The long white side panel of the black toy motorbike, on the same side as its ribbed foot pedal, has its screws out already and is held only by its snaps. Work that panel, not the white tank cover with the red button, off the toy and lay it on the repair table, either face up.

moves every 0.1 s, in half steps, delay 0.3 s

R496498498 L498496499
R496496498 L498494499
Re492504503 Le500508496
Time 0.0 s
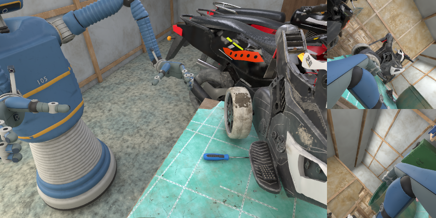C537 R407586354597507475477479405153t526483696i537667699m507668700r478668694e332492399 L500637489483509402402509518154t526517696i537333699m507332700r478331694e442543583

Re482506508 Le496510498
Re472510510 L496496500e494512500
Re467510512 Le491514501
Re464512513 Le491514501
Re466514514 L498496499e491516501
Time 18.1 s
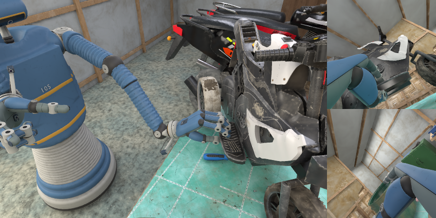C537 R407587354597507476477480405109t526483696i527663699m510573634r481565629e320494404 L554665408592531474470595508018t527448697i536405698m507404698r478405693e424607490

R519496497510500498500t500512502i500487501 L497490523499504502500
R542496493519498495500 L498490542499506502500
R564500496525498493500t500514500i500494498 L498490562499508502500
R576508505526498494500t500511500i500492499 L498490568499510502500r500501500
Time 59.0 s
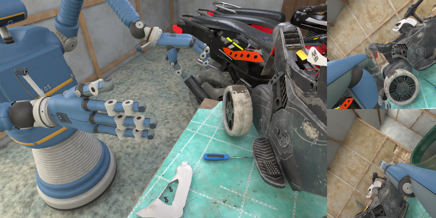C537 R470571370583494555555493417045t592665618i547729654m508745663r470731656e297562328 L527612471543590495411544512088t526482698i537368699m507368700r478368694e401500538

hold
hold
hold
hold
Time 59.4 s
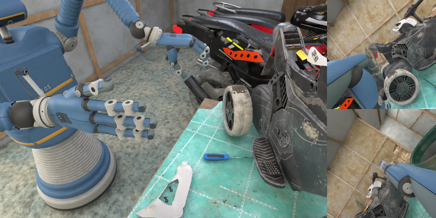C537 R470571370583494555555493417045t592665618i547729654m508745663r470731656e297562328 L527612471543590495411544512088t526482698i537368699m507368700r478368694e401500538

done
